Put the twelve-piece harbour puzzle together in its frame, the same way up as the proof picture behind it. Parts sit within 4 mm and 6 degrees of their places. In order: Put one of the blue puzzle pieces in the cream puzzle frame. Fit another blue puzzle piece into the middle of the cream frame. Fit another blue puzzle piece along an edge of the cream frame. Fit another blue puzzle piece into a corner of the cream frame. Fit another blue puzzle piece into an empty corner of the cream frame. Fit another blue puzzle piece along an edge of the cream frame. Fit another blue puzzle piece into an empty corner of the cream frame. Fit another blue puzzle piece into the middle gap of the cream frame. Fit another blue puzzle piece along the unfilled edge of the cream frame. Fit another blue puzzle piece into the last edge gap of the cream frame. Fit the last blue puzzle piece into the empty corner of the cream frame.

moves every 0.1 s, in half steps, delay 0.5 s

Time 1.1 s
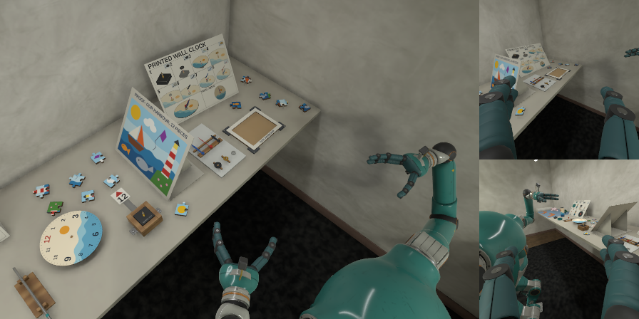C553 R634700387408511462462502592126t500425646i512574647m488574647e712754375 L515684326514519597598508484126t500575645i512426647m488426647e479733234

hold
R500496500e493502505 L500496500
R501486498e481500513 L501486498e501486498
R501472498e471492517 L501472498e503472497
R501460498502500501500e471480517 L501460498502500501500e502460494
R501450498e474468520 L501450498e501450496
R501448498e477462520 L501446498e500448497
R501452498e481462513 L501452498e501452496
R500456500e483464507 L500456497e504458493
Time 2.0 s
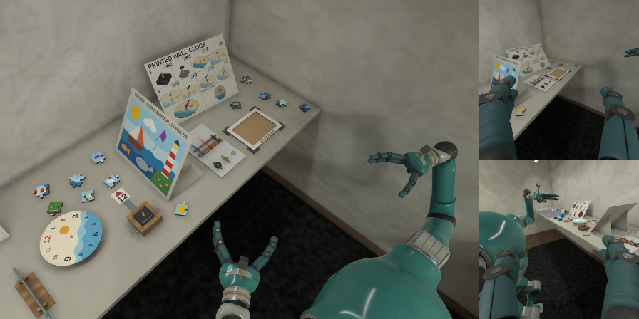C553 R635697387408511462462502592126t500425646i512574647m488574647e710754376 L516681326514519597598508484126t500575645i512426647m488426647e479731234

R500458500e485464502 L500456497502500501500e505458491
R501456498502500501500e486462501 L501456498e505458491
R501456498e486460501 L501458498e506456490
R501458498e486460498 L501458498e508456488
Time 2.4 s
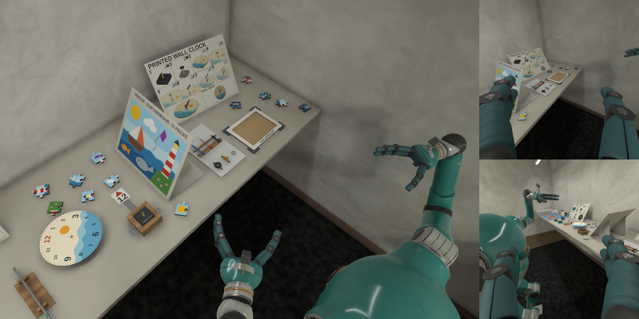C553 R635685386408511462462501592126t500425646i512574647m488574647e704746381 L516669325514518597598509484126t500575645i512426647m488426647e480718233

R501456498e486458498 L501456498e508454488
R501460498e487460494 L501458498e509458487
R500462500e485460492 L501460498e512458484
R500458503e485456492 L500460500e511452481
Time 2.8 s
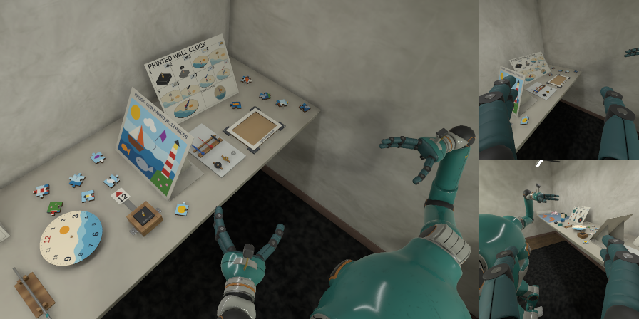C553 R635677386408511462462501592126t500425646i512574647m488574647e701740382 L516661325514518597598509484126t500575645i512426647m488426647e480711232

R500464503e486460488 L497466503e513454479
R499478504498502499500e487468481 L498478506498500499500e515464476
R496494507497502497500e489482482 L496494507497500497500e513478482
R495504506 L495504506
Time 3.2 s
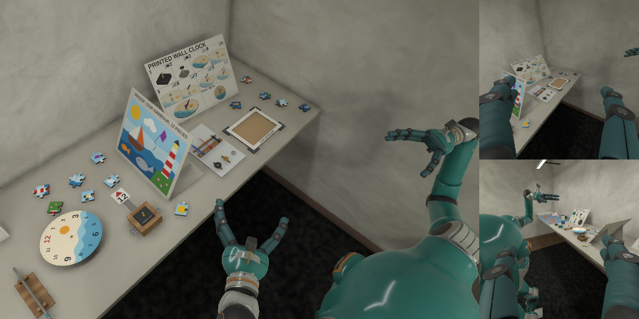C553 R635667386408511462461500592126t500425646i512574647m488574647e698731381 L516651324514517597598509484126t500575645i512426647m488426647e482701229

R497506503498500499500 L496506505
hold
hold
R501496498
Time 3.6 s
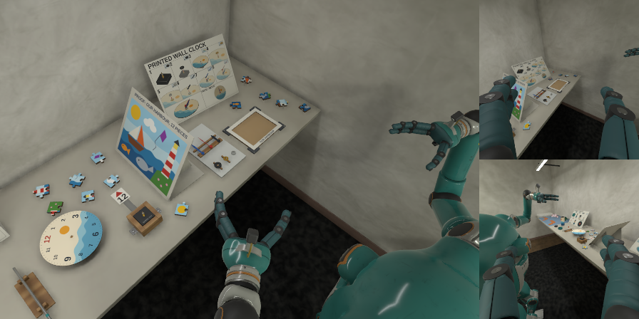C553 R635661387408511462462501592126t500425646i512574647m488574647e694721378 L516645325514518597598508484126t500575645i512426647m488426647e486690224

L501498498500500500500
hold
hold
hold
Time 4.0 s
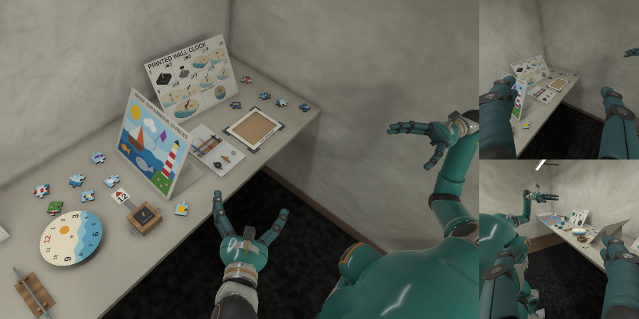C553 R634662387408511462462503592126t500425646i512574647m488574647e694722377 L515646326514519597598508484126t500575645i512426647m488426647e486691224

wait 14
B501501500
B503503499
B507507497
B512511494
B516515493
B519518491
